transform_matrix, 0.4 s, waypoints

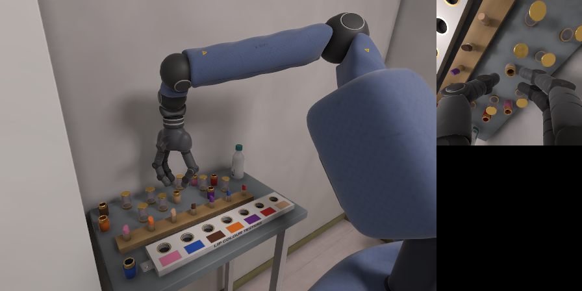R 636 100 86, 0 0 -100, 73 68 0, 34, tips 0 -29 177, 15 27 178, -15 27 178. Base. Camera -24 258 469, 85 -39 -37, -41 -91 2
matrix: -0.678 0.735 -0.003 0.636 0.735 0.678 -0.003 0.100 0.000 -0.004 -1.000 0.086; gripper: 0.034; thumb: 0.000 -0.029 0.177; index: 0.015 0.027 0.178; middle: -0.015 0.027 0.178
base: 0.000 0.000 0.000

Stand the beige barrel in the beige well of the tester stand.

matrix: -0.678 0.735 -0.002 0.636 0.735 0.678 -0.002 0.100 0.000 -0.003 -1.000 0.041; gripper: 0.027; thumb: 0.000 -0.024 0.177; index: 0.015 0.023 0.178; middle: -0.015 0.023 0.178
